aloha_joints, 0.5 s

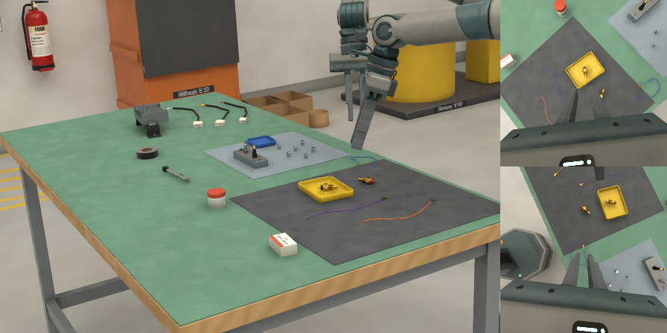R joints -39 118 27 120 105 -46 -9, 539 -359 119, 23 26 -94, 77 -64 1, 18. L joints 100 -5 -102 68 -88 67 -147, 699 -185 124, 26 -18 -95, -65 -76 -4, 29. Torso joints 680. Camera 1853 1072 652, -53 -78 -32, -81 58 -7
[1.744, -0.086, -1.780, 1.189, -1.537, 1.169, -2.558, 0.23, -0.676, 2.058, 0.466, 2.092, 1.829, -0.810, -0.157, 0.14, 0.680]

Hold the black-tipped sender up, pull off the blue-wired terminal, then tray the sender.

[1.747, -0.082, -1.775, 1.193, -1.527, 1.179, -2.561, 0.23, -0.667, 2.055, 0.464, 2.089, 1.838, -0.827, -0.166, 0.14, 0.680]
